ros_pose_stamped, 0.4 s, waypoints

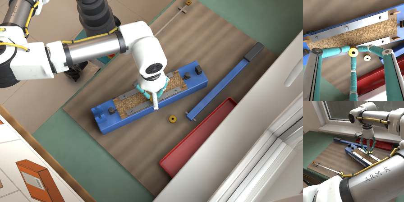R 550 -282 99, 0 0 -100, 97 25 0, 22, tips 0 -17 200, 14 10 199, -16 9 200. Base. Camera 818 -594 1136, -24 27 -93, 82 57 -5
pose: {position: {x: 0.5497, y: -0.2818, z: 0.0990}, orientation: {x: -0.612, y: -0.791, z: 0.000, w: 0.001}}
gripper: {position: 0.0221}
thumb: {thumb_x: 0.0000, thumb_y: -0.0168, thumb_z: 0.1995}
index: {index_x: 0.0139, index_y: 0.0099, index_z: 0.1994}
middle: {middle_x: -0.0160, middle_y: 0.0092, middle_z: 0.1998}
base: {forward: 0.0000, left: 0.0000, turn_left: 0.000}

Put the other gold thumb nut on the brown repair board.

pose: {position: {x: 0.5502, y: -0.2812, z: 0.0993}, orientation: {x: -0.139, y: -0.990, z: 0.001, w: 0.001}}
gripper: {position: 0.0062}
thumb: {thumb_x: 0.0000, thumb_y: -0.0024, thumb_z: 0.1946}
index: {index_x: -0.0019, index_y: -0.0028, index_z: 0.1922}
middle: {middle_x: 0.0040, middle_y: -0.0014, middle_z: 0.1922}
